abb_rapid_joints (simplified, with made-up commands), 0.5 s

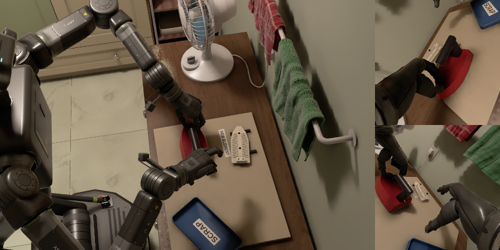R joints 45 50 -37 117 50 -56 20, 524 -166 162, 33 19 -92, 79 47 38, 96, tips 15 -12 123, 24 105 124, 6 106 125, -10 40 66, -22 39 60. L joints 96 34 -106 101 63 -46 46, 517 54 80, 0 0 -100, -82 57 0, 21, tips 15 -29 124, 24 -65 125, 6 -66 125, -9 -40 62, -21 -39 56. Torso joints 285. Camera 422 -836 1343, 6 58 -82, 98 -19 -6
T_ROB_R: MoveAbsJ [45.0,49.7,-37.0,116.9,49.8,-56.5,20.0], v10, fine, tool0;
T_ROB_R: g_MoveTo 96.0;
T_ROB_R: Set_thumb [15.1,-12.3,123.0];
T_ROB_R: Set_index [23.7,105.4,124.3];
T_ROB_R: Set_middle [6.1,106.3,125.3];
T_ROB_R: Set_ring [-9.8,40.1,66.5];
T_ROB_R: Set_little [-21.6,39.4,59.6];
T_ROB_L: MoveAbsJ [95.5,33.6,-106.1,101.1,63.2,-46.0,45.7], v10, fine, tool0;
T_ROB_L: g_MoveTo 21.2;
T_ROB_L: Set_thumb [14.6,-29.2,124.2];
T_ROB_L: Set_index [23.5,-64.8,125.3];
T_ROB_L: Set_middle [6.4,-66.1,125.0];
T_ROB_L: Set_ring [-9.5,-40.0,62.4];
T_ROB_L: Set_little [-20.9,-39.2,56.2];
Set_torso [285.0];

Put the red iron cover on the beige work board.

T_ROB_R: MoveAbsJ [44.9,49.6,-37.1,116.8,49.7,-56.4,19.9], v10, fine, tool0;
T_ROB_R: Set_thumb [14.9,-12.0,123.1];
T_ROB_R: Set_index [23.1,105.6,124.3];
T_ROB_R: Set_middle [6.0,106.3,125.3];
T_ROB_R: Set_ring [-9.7,40.1,66.6];
T_ROB_R: Set_little [-21.4,39.5,59.5];
T_ROB_L: MoveAbsJ [93.1,22.7,-103.2,101.5,49.8,-80.7,98.9], v100, fine, tool0;
T_ROB_L: g_MoveTo 6.2;
T_ROB_L: Set_thumb [15.3,-34.1,123.3];
T_ROB_L: Set_index [22.8,-61.4,124.6];
T_ROB_L: Set_middle [6.3,-63.6,124.3];
T_ROB_L: Set_ring [-10.5,-41.1,59.3];
T_ROB_L: Set_little [-21.2,-40.3,53.6];
Set_torso [285.9];
